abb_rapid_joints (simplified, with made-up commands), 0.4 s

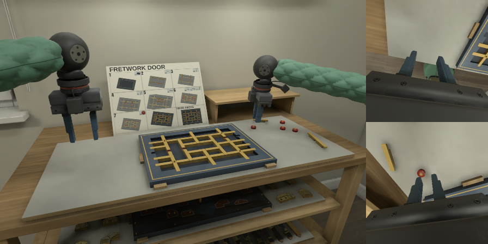R joints 89 51 -79 103 85 -97 155, 803 -282 72, 10 -3 -99, -96 25 -11, 21. L joints 118 65 -103 118 105 -95 52, 645 351 156, 0 0 -100, -1 -100 0, 45. Torso joints 450. Base. Camera 65 253 416, 88 -26 -39, -29 -96 -1
T_ROB_R: MoveAbsJ [88.7,51.0,-79.0,102.7,85.4,-97.2,155.2], v10, fine, tool0;
T_ROB_R: g_MoveTo 21.2;
T_ROB_L: MoveAbsJ [117.9,65.4,-103.2,118.1,105.3,-95.4,51.5], v10, fine, tool0;
T_ROB_L: g_MoveTo 45.3;
Set_torso [450.2];
Set_base [0.0,0.0,0.0];

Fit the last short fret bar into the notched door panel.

T_ROB_R: MoveAbsJ [88.9,51.7,-79.9,95.1,81.6,-94.8,152.7], v300, fine, tool0;
T_ROB_L: MoveAbsJ [117.8,65.4,-103.3,118.1,105.3,-95.4,51.6], v10, fine, tool0;
